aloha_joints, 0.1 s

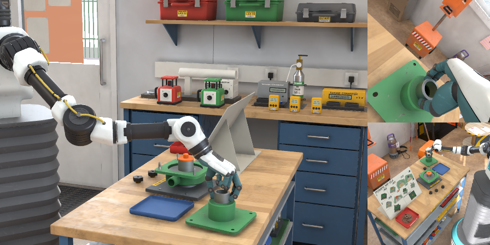R joints 20 50 62 32 -56 23, 448 -695 83, 0 0 -100, 76 -65 0, 37, tips 15 21 124, 23 72 125, 5 74 125, -10 42 56, -22 42 51. Torso joints 460. Base. Camera -395 -1956 615, 48 85 -20, 87 -49 1
[0.351, 0.881, 1.078, 0.562, -0.985, 0.397, 0.38, 0.015, 0.021, 0.124, 0.023, 0.072, 0.125, 0.005, 0.074, 0.125, -0.010, 0.042, 0.056, -0.022, 0.042, 0.051, 0.460, 0.000, 0.000, 0.000]

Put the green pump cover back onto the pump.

[0.283, 0.946, 1.282, 0.577, -1.103, 0.523, 0.23, 0.019, 0.058, 0.110, 0.021, 0.052, 0.119, 0.005, 0.053, 0.118, -0.010, 0.042, 0.057, -0.022, 0.042, 0.051, 0.461, 0.000, 0.000, 0.000]
